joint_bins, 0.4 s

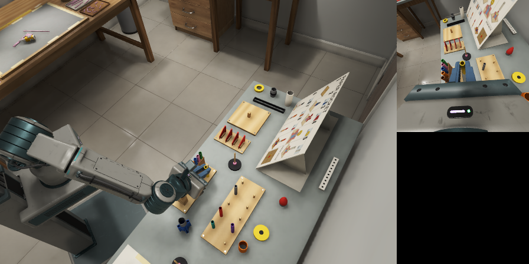R joints 74 38 21 92 54 52 75, 511 -419 987, 77 25 -59, 24 -97 -10, 11. Torso joints 475. Base. Camera 336 -794 1785, 25 52 -81, 82 -56 -11

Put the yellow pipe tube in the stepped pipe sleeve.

146 114 132 149 128 153 111 16 127 128 128 128
